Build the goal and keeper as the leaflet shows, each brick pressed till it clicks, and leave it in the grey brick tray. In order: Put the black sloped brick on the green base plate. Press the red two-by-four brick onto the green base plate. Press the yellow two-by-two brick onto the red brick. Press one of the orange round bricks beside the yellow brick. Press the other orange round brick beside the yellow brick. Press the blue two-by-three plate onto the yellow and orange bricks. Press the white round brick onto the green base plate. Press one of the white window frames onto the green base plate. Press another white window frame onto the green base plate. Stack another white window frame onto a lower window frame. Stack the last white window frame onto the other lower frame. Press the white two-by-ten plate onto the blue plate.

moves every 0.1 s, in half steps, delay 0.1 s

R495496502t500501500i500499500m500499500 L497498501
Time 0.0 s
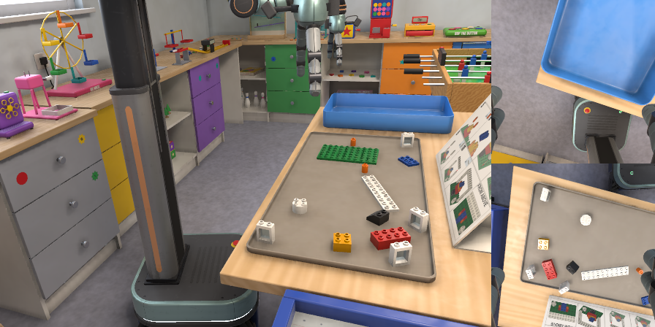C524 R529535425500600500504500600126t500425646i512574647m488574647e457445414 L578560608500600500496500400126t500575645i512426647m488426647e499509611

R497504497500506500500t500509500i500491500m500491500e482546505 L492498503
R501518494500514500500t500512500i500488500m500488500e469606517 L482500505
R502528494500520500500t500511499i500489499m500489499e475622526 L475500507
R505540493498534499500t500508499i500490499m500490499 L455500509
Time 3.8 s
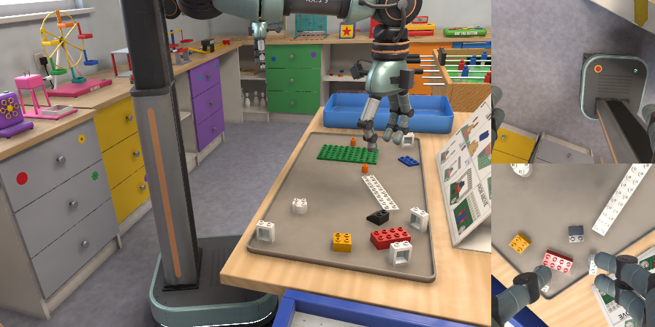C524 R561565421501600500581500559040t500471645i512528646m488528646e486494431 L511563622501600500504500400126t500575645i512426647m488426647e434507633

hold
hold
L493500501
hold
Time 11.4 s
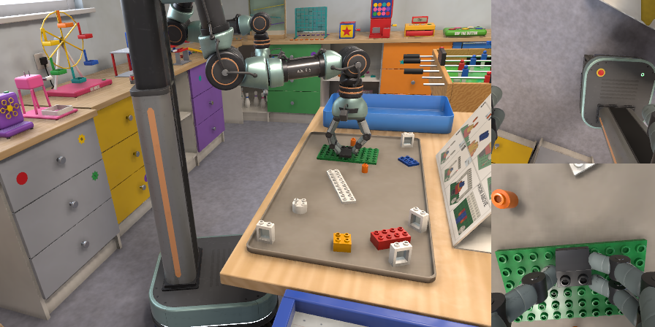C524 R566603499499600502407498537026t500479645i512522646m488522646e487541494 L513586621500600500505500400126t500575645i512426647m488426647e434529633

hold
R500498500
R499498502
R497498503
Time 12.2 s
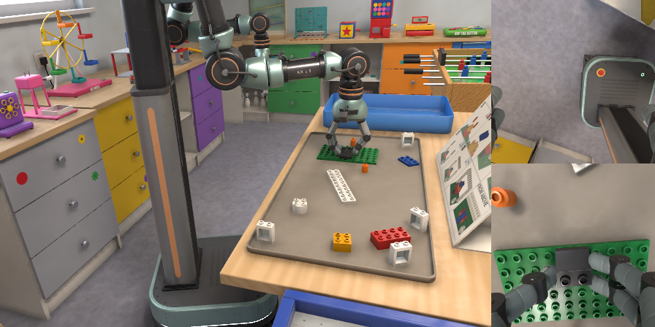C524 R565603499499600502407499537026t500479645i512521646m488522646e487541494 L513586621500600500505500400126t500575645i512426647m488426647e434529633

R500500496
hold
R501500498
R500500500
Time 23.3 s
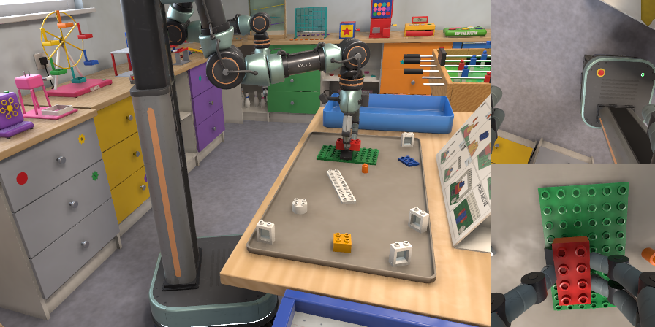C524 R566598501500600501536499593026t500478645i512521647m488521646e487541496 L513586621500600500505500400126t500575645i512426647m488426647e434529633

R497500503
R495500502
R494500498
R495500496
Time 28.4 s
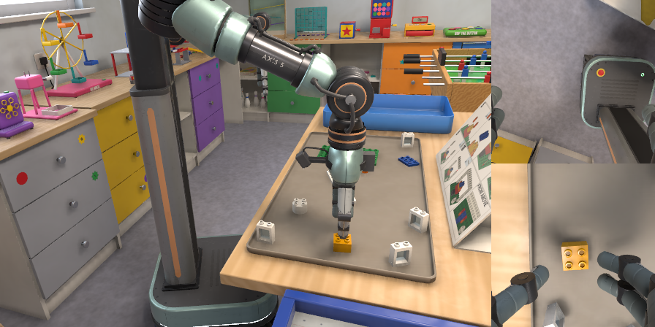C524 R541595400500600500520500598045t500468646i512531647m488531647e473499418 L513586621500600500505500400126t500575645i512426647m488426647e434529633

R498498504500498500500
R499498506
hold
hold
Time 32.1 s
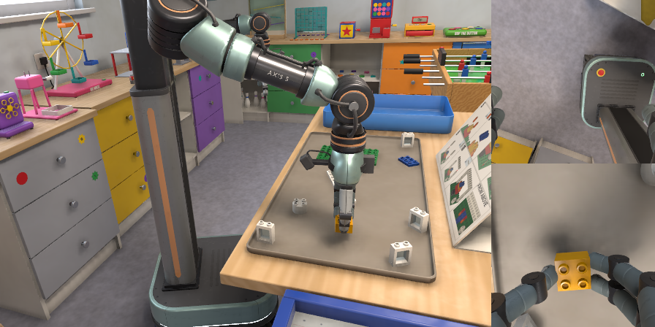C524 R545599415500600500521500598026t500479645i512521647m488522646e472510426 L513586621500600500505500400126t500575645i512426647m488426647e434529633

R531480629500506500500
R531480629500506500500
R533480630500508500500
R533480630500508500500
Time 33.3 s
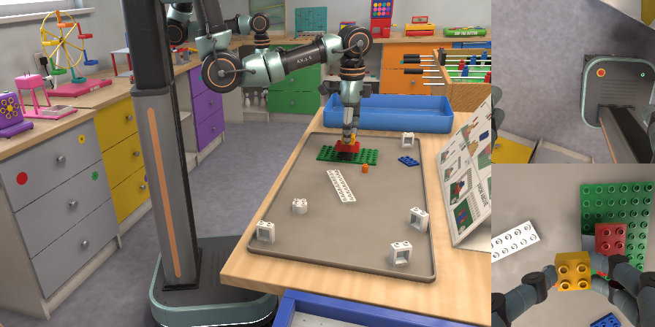C524 R565588495499600500534500594026t500479645i512521647m488522646e487541493 L513586621500600500505500400126t500575645i512426647m488426647e434529633

R506516531
hold
hold
hold
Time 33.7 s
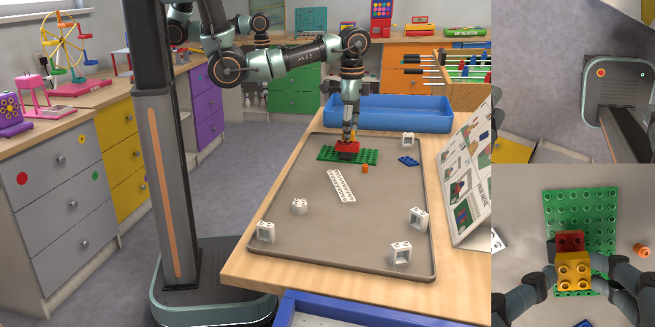C524 R566591501500600500535500594026t500479645i512521647m488522646e488541497 L513586621500600500505500400126t500575645i512426647m488426647e434529633

hold
hold
hold
R497500497
hold
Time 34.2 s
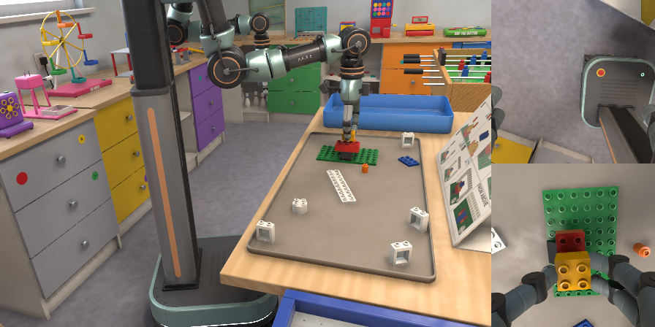C524 R566591501500600500535500594026t500479645i512521647m488522646e487541497 L513586621500600500505500400126t500575645i512426647m488426647e434529633

hold
hold
R498504499501502498500
R496508498503502497500
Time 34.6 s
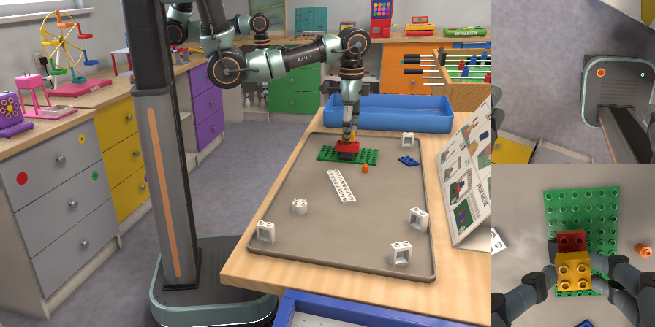C524 R566591500500600500536500593026t500479645i512521647m488522646e487541497 L513586621500600500505500400126t500575645i512426647m488426647e434529633

R496508498503502499500
R496506498
R500504500
hold
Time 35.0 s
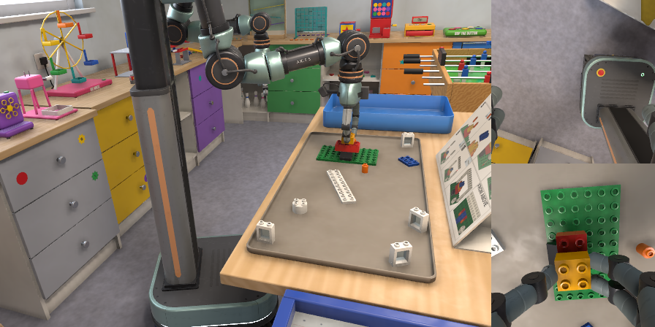C524 R566593500501600501537499593026t500479645i512521647m488522646e487541496 L513586621500600500505500400126t500575645i512426647m488426647e434529633

hold
R499500502
R497500503
hold
R494500498
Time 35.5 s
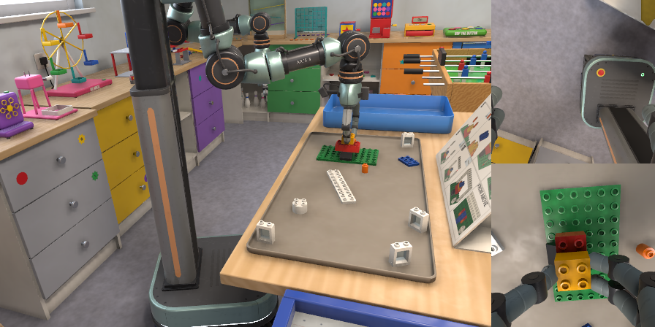C524 R566593500501600501537499593026t500479645i512521647m488522646e486541496 L513586621500600500505500400126t500575645i512426647m488426647e434529633

hold
R497500497
R500500496
hold
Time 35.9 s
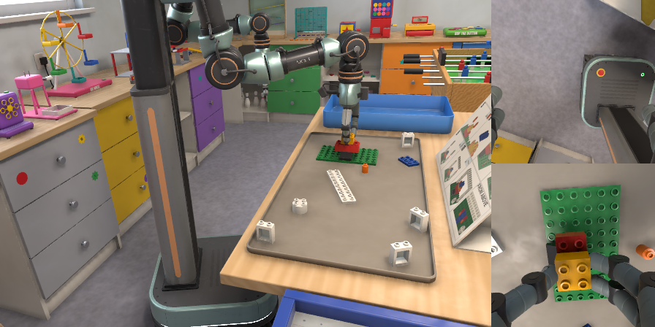C524 R566593500501600501537498593026t500479645i512521647m488522646e486541496 L513586621500600500505500400126t500575645i512426647m488426647e434529633

R501500498
hold
R498502499
R497510497
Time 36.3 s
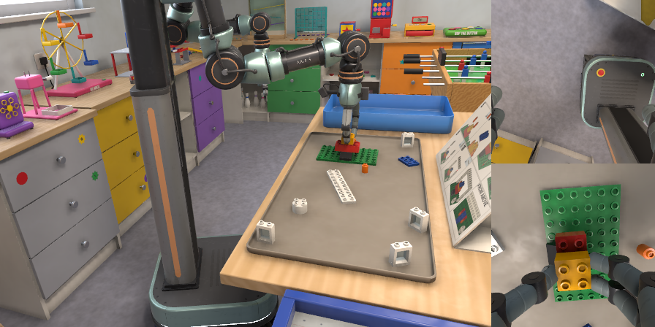C524 R566593500501600501537499593026t500479645i512521647m488522646e487541496 L513586621500600500505500400126t500575645i512426647m488426647e434529633

R496518494
R493522491
R494522489
hold
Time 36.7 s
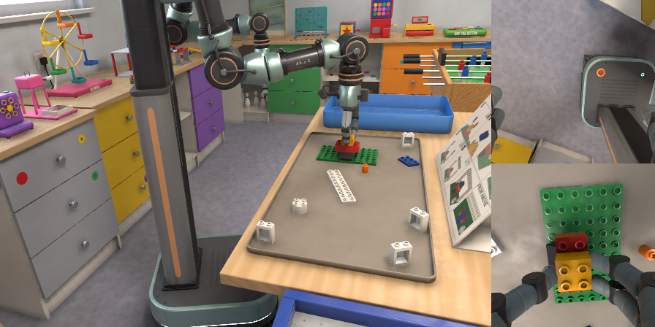C524 R566594500502600502537498593025t500480644i512522646m488522646e486541495 L513586622500600500505500400126t500575645i512426647m488426647e434529633

hold
hold
R498510495t500512496i500489497m500490497
R498502499t500499500i500499500m500499500
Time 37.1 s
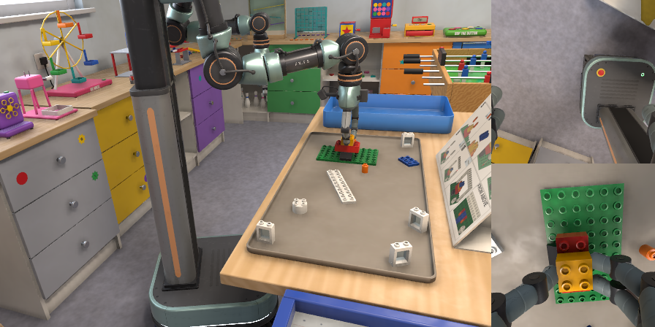C524 R566594500502600502537498593026t500480644i512522646m488523646e486541495 L513586622500600500505500400126t500575645i512426647m488426647e434529633

R498500499t500498500i500501500m500501500
R498498499t500498500i500502500m500502500
R498494499t500497500i500503500m500503500
R498488499t500492500i500507500m500507500
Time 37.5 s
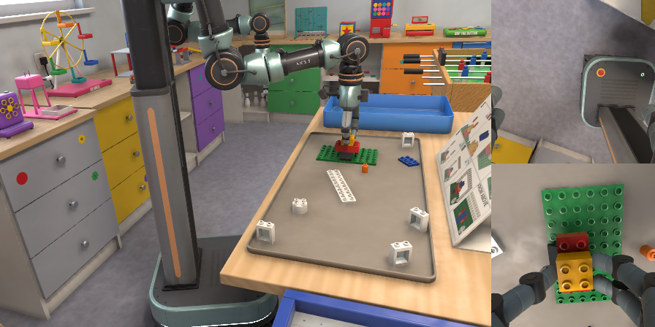C524 R566594500501600501537498593033t500476645i512526647m488526646e486541495 L513586621500600500505500400126t500575645i512426647m488426647e434529633

R498482499t500492501i500506500
R498478499m500503500
R498474499m500501500
R500474500500494500500
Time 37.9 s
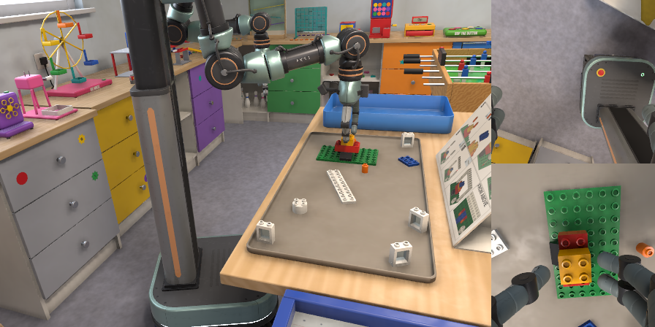C524 R566590500501600501537498593045t500469645i512531647m488531646e486541496 L513586621500600500505500400126t500575645i512426647m488426647e434529633

R500478504500468500500t500499500
R501484507500440500500
R501490507499424502500
R501492507497422501500
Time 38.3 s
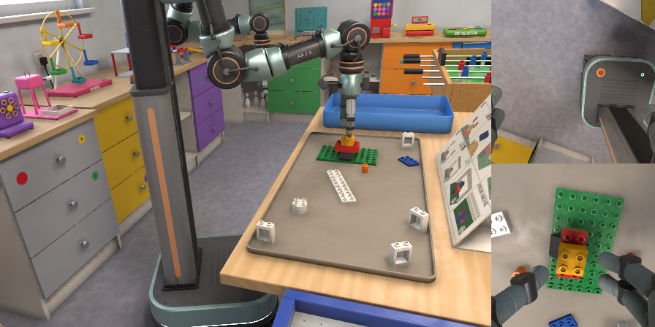C524 R566587501500600501501499600046t500468645i512531647m488531646e488541497 L513586621500600500505500400126t500575645i512426647m488426647e434529633

R501490507498422499500
R501488507498426499500
R500492504498454499500
hold
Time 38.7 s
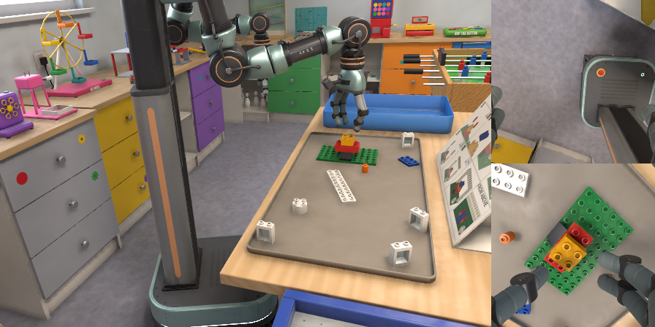C524 R567585502500600499454500589046t500468645i512531647m488531646e489541500 L513586621500600500505500400126t500575645i512426647m488426647e434529633

R498500499500496500500
hold
hold
B501501500
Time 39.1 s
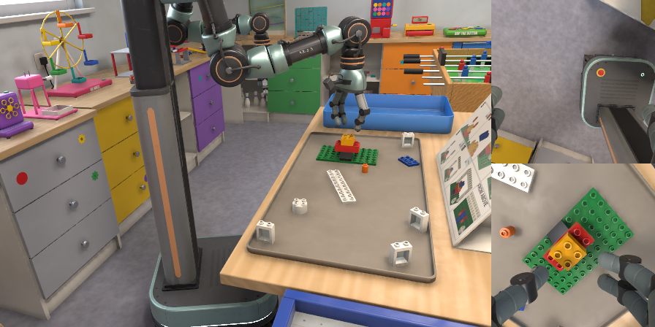C524 R567585502500600500453500588046t500468645i512531647m488531646e489541500 L513586621500600500505500400126t500575645i512426647m488426647e434529633

B504509500
R498498499 B509523500
B515537500
B517543500
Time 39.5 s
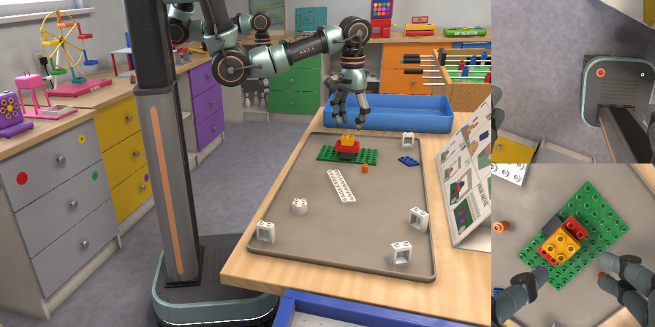C524 R569585509500600500453500588046t500468645i512531647m488531646e492541508 L516585628501600501505501400126t500575645i512426647m488426647e437529641

B516541500
B511529500
B505512500
hold
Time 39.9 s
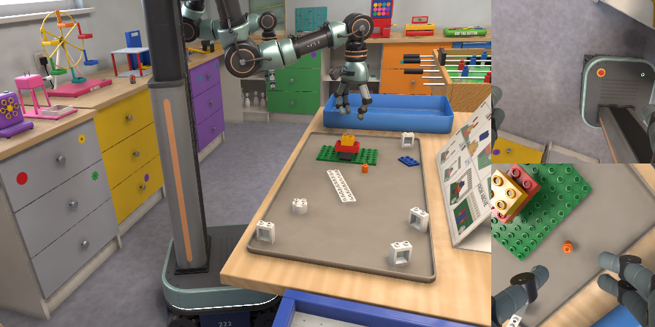C524 R575585525500600499453501588046t500468645i512531647m488531646e496541521 L521587644500600499504499400126t500575645i512426647m488426647e442529654

hold
hold
hold
hold
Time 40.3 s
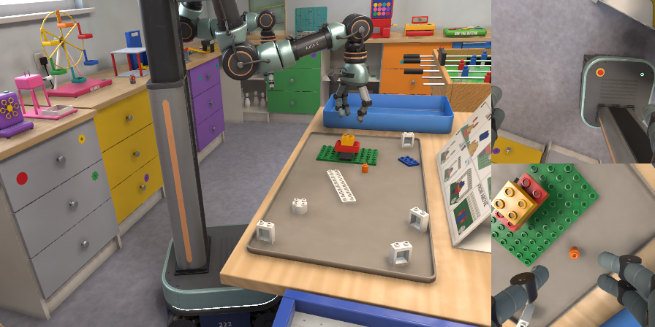C524 R574585522500600500453500588046t500468645i512531647m488531646e496541520 L520586641500600500505500400126t500575645i512426647m488426647e441529653

hold
hold
hold
hold
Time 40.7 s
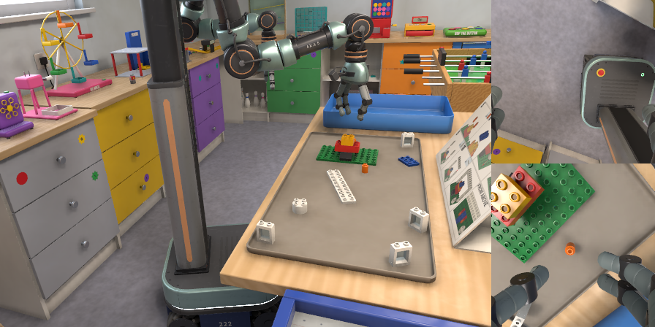C524 R574585523500600499453500588046t500468645i512531647m488531646e496541521 L520586642500600500505500400126t500575645i512426647m488426647e442529653

R498502499t500501500i500499500
R501520498t500505500i500495500m500495500
R502538496
R501544494t500505500i500495500m500495500
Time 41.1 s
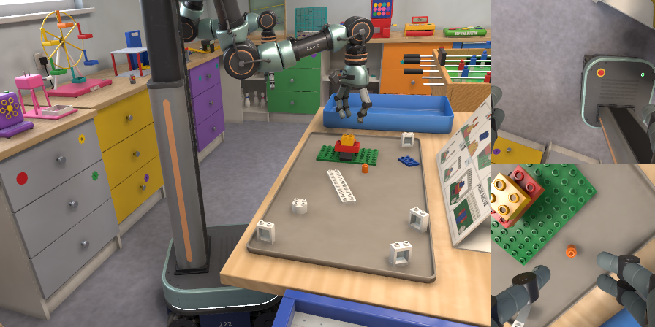C524 R574589523500600499453500588039t500472645i512528647m488528646e496541520 L520586642500600500505500400126t500575645i512426647m488426647e442529653

R499540493501502498500t500504500i500495500m500495500
R498526495i500498500m500499500
R498508499t500510497i500493498m500493498
Rt500503500i500498500m500498500
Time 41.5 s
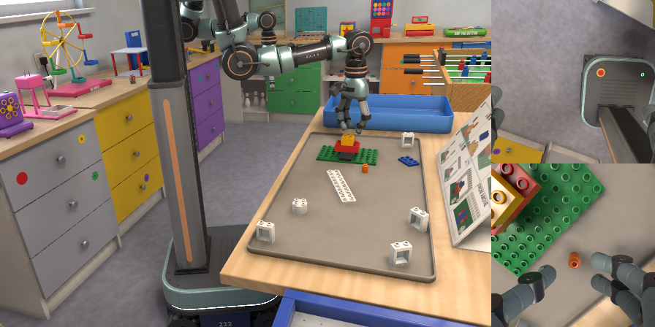C524 R574595522500600500454500589029t500478645i512523646m488523646e495541518 L520586642500600500505500400126t500575645i512426647m488426647e442529653

Rt500507498i500494499m500494499
Rt500496501i500501501m500501501
hold
R498510499
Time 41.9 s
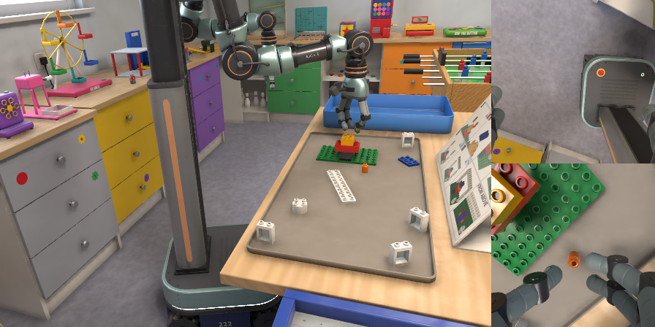C524 R574595522500600500454500589026t500478645i512521646m488521646e495541518 L520586642500600500505500400126t500575645i512426647m488426647e442529653

R497532501t500498501
R496546500i500501500
R496544498
R499530497
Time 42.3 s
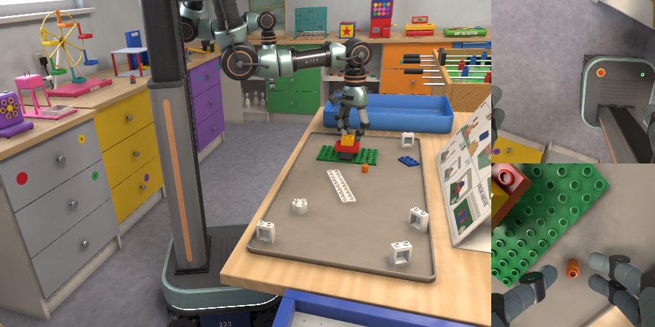C524 R574603522500600500454500589029t500476646i512522647m488522646e495541518 L520586642500600500505500400126t500575645i512426647m488426647e442529653

hold
hold
hold
hold
Rt500507500m500494500
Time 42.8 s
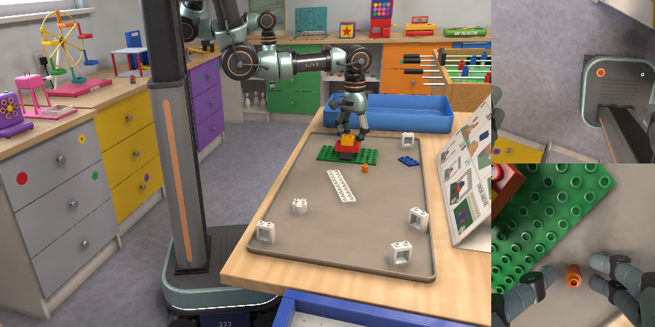C524 R574605522500600500454500589029t500476646i512522647m488522646e495541517 L520586642500600500505500400126t500575645i512426647m488426647e442529653

Rt500509499m500491498
Rt500510498m500491497
Rt500510498m500491497
Rt500509498m500493498
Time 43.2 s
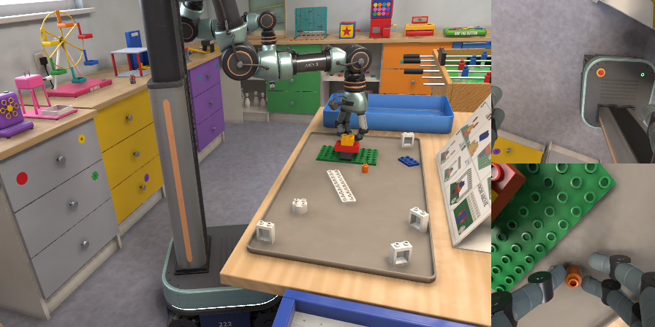C524 R574605522500600500454500589014t500487645i512522647m488514645e495541517 L520586642500600500505500400126t500575645i512426647m488426647e442529653

Rt500509498m500493498
Rt500509498m500492497
Rt500509497
Rt500509497
